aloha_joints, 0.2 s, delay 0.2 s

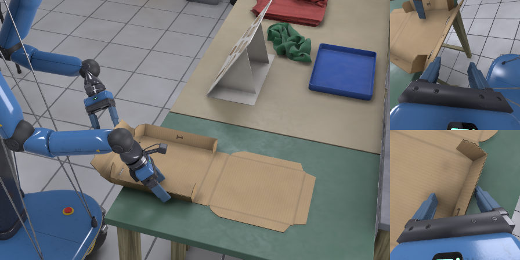R joints -7 11 92 8 -72 155, 612 -122 804, 50 19 -85, 49 -87 9, 89. L joints 1 -36 127 43 -60 82, 330 89 818, 52 -58 -63, -85 -25 -47, 65. Torso joints 643. Base. Camera 1056 -1324 1999, -22 77 -60, 96 30 3
[0.015, -0.626, 2.209, 0.745, -1.045, 1.437, 0.69, -0.118, 0.196, 1.598, 0.140, -1.250, 2.712, 0.95, 0.643, 0.000, 0.000, 0.000]

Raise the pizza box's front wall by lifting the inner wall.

[0.163, -0.488, 2.221, 0.787, -1.377, 1.170, 0.70, -0.112, 0.220, 1.552, 0.167, -1.257, 2.630, 0.95, 0.642, 0.000, 0.000, 0.000]
